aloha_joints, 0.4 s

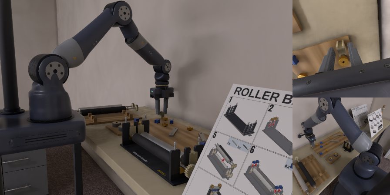R joints -11 58 67 0 55 -78, 600 103 44, 0 -1 -100, 100 -1 0, 31. Torso joints 496. Base. Camera -94 -979 337, 48 86 -17, 87 -49 0
[-0.190, 1.019, 1.174, -0.005, 0.952, -1.365, 0.29, 0.496, 0.000, 0.000, 0.000]

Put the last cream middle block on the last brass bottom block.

[-0.189, 1.019, 1.175, 0.000, 0.952, -1.375, 0.08, 0.496, 0.000, 0.000, 0.000]
